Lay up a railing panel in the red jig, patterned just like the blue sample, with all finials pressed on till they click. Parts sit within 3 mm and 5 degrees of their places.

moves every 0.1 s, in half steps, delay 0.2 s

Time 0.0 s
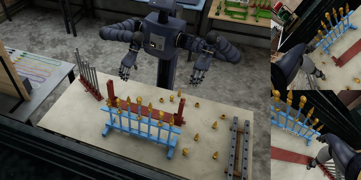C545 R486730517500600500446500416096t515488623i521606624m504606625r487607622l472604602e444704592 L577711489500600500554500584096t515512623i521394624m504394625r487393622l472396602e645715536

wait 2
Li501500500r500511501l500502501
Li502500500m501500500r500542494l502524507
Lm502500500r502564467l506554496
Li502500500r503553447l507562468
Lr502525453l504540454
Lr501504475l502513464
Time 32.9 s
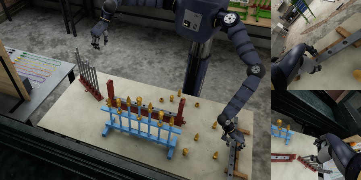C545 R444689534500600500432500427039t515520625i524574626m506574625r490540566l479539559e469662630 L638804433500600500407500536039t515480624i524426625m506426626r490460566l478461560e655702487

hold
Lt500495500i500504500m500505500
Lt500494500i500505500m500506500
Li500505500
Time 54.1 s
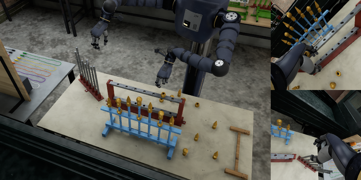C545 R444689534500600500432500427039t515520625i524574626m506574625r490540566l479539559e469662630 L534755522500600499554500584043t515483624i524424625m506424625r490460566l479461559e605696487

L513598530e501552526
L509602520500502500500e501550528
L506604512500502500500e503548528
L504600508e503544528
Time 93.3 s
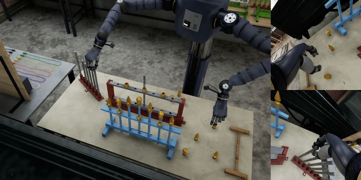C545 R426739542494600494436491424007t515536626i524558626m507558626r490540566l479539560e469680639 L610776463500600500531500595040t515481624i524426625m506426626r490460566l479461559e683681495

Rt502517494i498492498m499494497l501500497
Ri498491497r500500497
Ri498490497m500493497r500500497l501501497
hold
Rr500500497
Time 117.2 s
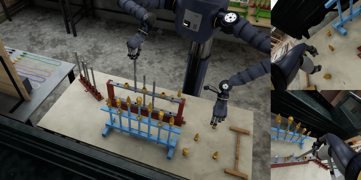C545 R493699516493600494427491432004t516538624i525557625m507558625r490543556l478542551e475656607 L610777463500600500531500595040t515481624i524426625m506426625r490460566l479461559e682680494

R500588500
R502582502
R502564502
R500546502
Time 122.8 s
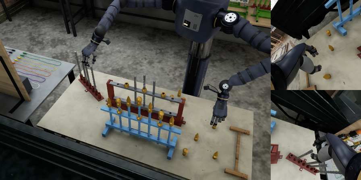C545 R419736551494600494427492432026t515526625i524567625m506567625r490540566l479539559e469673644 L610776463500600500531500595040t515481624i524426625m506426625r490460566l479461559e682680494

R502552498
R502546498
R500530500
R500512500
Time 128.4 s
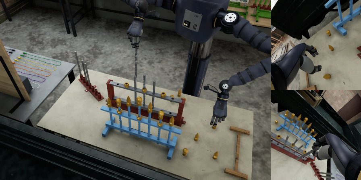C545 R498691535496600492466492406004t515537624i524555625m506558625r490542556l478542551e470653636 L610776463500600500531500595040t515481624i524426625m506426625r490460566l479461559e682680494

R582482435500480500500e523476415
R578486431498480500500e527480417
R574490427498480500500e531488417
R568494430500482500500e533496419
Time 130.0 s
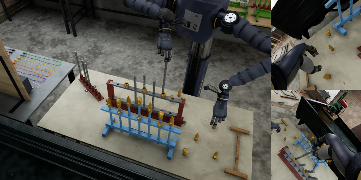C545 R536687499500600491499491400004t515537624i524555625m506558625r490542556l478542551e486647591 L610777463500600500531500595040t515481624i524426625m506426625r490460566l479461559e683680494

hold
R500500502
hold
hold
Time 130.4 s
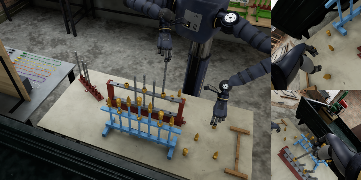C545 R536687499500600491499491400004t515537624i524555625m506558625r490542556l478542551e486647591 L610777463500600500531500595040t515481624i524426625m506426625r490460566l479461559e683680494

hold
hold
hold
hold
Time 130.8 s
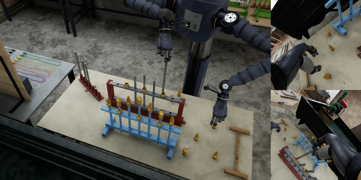C545 R536688499500600491499491400004t515537624i524555625m506558625r490542556l478542551e486647591 L610777463500600500531500595040t515481624i524426625m506426625r490460566l479461559e683680494

hold
R502502502
R504504502
R504506502
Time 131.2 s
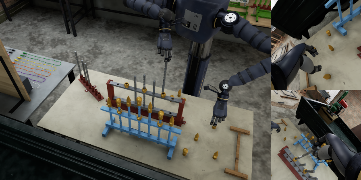C545 R536688499500600491499491400004t515537624i524555625m506558625r490542556l478542551e486647591 L610777463500600500531500595040t515481624i524426625m506426625r490460566l479461559e683680494

R504508502
R504508504
R504504504
R502504502
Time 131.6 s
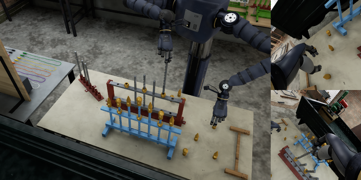C545 R537690499500600491499491400004t515537624i524555625m506558625r490542556l478542551e486648591 L610777463500600500531500595040t515481624i524426625m506426626r490460566l479461559e683680494

R502508502
R500512502
R500510500
hold
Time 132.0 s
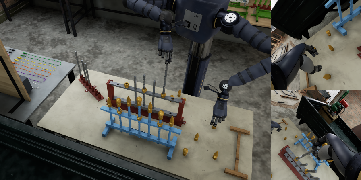C545 R537691500500600491499491400004t515537624i524555625m506558625r490542556l478542551e486649591 L610777463500600500531500595040t515481624i524426625m506426625r490460566l479461559e683680494

hold
hold
R498516502
R498534500
R496544500
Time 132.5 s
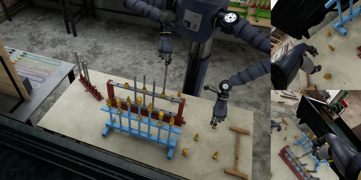C545 R537693499500600491499491400004t515537624i524555625m506558625r490542556l478542551e485649591 L610777463500600500531500595040t515481624i524426625m506426626r490460566l479461559e683680494

R496544500
R496546500
R498552500t502512496i498493497r500501500
R500568500
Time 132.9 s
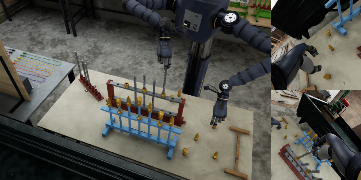C545 R536701499500600491499491400004t515537624i524555625m506558625r490542556l478542551e484654590 L610777463500600500531500595040t515481624i524426625m506426626r490460566l479461559e683680494

R502586500
R500592500
R500588502
R500570502
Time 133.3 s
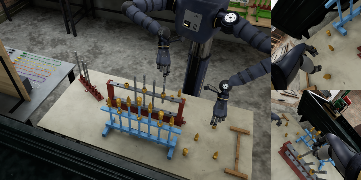C545 R536716499500600492499492400004t515537624i524555625m506558625r490543556l478542551e484662589 L610776463500600500531500595040t515481624i524426625m506426625r490460566l479461559e683680494

R500550502
R500538502
R500536502
R500544500
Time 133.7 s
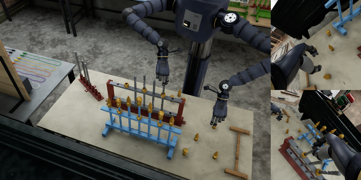C545 R536732499500600492499492400004t515537624i524555625m506558625r490543556l478542551e484671588 L610777463500600500531500595040t515481624i524426625m506426625r490460566l479461559e683680494

R500552500
R500544500
R500528500
R500512500
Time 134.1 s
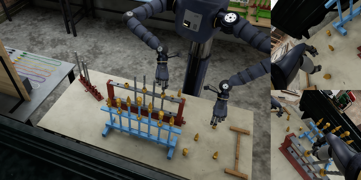C545 R536742499500600491499491400004t515537624i524555625m506558625r490543556l478542551e485678588 L610776463500600500531500595040t515481624i524426625m506426625r490460566l479461559e683680494

hold
hold
R500500500t501506498i499497499m500497499
Rt500499500i500499500m500499500
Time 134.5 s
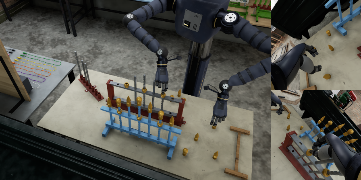C545 R536746499500600491499491400006t515536624i524556625m506558625r490543556l478542551e485680588 L610776463500600500531500595040t515481624i524426625m506426625r490460566l479461559e683680494

Rt500499500i500502500m500502500
Rt500498500i500503500m500503500
Rt500497500i500504500m500504500
Rt500495500i500507500m500506500r500499502l500499501
Rt500495500m500504500r500500504l501497503
Rm500502500r500499505l500499504
Rr500497505l501498504
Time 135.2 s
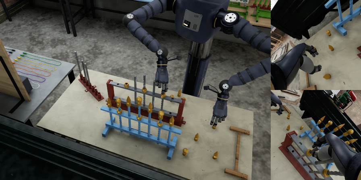C545 R536746499500600491499491400013t515533624i524560625m506563625r490543556l478542551e485680588 L610777463500600500531500595040t515481624i524426625m506426625r490460566l479461559e683680494

Rr500497504l501499506
Rr500499504
Rr500501503
Rr500500502
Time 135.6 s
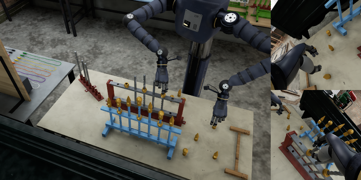C545 R536746499500600491499491400020t515529624i524564625m506565625r490540563l479539557e485680588 L610776463500600500531500595040t515481624i524426625m506426625r490460566l479461559e683680494

hold
Rr500500501
R500484500
R498456500
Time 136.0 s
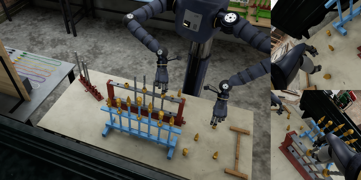C545 R536746499500600491499491400020t515529624i524564625m506565625r490540565l479539559e485680588 L610776463500600500531500595040t515481624i524426625m506426625r490460566l479461559e683680494

R494432502t500497500i500503500m501503500
R484422509500504500500
R465424517500508500500
R439432530502514500500
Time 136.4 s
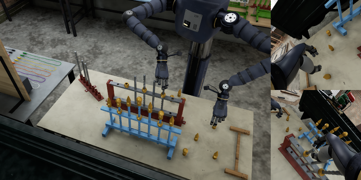C545 R535736500500600491499491400022t515528624i524565625m506566625r490540566l479539559e484675588 L610777463500600500531500595040t515481624i524426625m506426625r490460566l479461559e683680494

R419442539502520500500
R409452543500522500500
R405460545500522500500
R405466545500522500500
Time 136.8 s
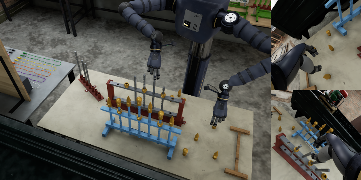C545 R522722506499600492487491401026t515526624i524567625m507568625r490540566l479539559e478666598 L610777463500600501531500595040t515481624i524426625m506426625r490460566l479461559e683680494

R406472547500522500500
R406478549502522500500e480484571
R404482549502522500500e484484571
R404488551500522500500
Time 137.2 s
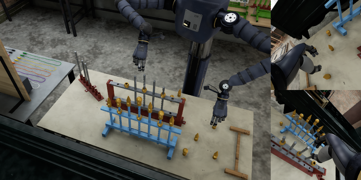C545 R501715517498600491471491405026t515526624i524567625m507568625r490540566l479539559e472662614 L610776463500600500531500595040t515481624i524426625m506426625r490460566l479461559e683680494

R404494553500522502500
R406498555500522502500
R406504555502522500500
R406508555502522500500
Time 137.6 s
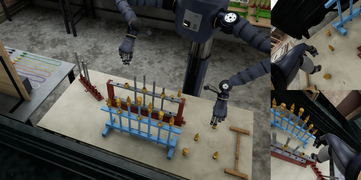C545 R481713528496600492456491411026t515526624i524567625m507568625r490540566l479539559e469661629 L610776463500600500531500595040t515481624i524426625m506426625r490460566l479461559e683680494

R406510555500522500500
R408514557500520500500
R408518559500520500500e504508552
R408520559500520502500e505506544
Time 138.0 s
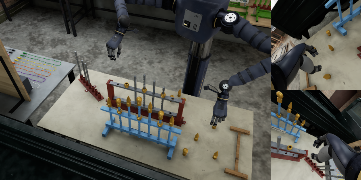C545 R461714540495600493442491419026t515526624i524567625m507568625r490540566l479539559e469663643 L610776463500600500531500595040t515481624i524426625m506426625r490460566l479461559e683680494

R410520559500520502500e507504542
R410518559500520500500
R410516557500520500500
R412520559500520500500
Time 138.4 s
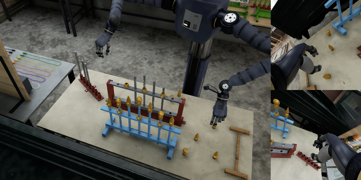C545 R441719553494600494431491428026t515526624i524567625m507568625r490540566l479539559e470665653 L610777463500600500531500595040t515481624i524426625m506426625r490460566l479461559e683680494

R412522561500520502500
R410522561500522502500
R412522563500522500500
R414520561500522500500
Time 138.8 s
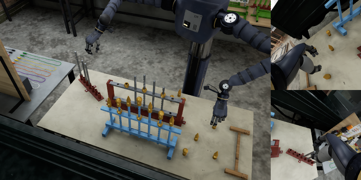C545 R422723566493600495421491440026t515526624i524567625m507568625r490540566l479539559e471667659 L610776463500600500531500595040t515481624i524426625m506426625r490460566l479461559e683681495

R414522563500522500500e500500500
R412522563500522502500
R414526563500520502500
R416530561502520500500
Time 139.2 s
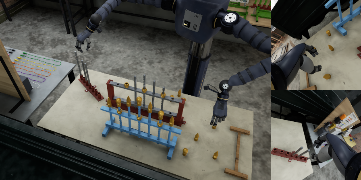C545 R403728580493600496412492454026t515526624i524567625m507568625r490540566l479539559e472669660 L610776463500600500531500595040t515481624i524426625m506426625r490460566l479461559e683680495

R428528550500518500500
R449528536500514502500
R473522521500508502500
R488510510
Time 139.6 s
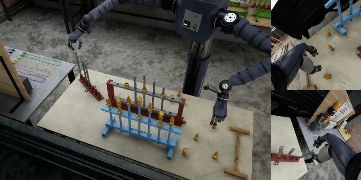C545 R387734592493600497406492466026t515526624i524567625m507568625r490540566l479539559e471671657 L610776463500600500531500595040t515481624i524426625m506426625r490460566l479461559e682680494

hold
hold
hold
hold
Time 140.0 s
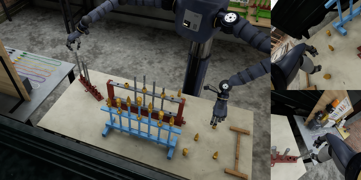C545 R384736594492600497406492468026t515526624i524567625m507568625r490540566l479539559e470672655 L610776463500600500531500595040t515481624i524426625m506426625r490460566l479461559e682680494

R500500498
R500500496
hold
hold
hold
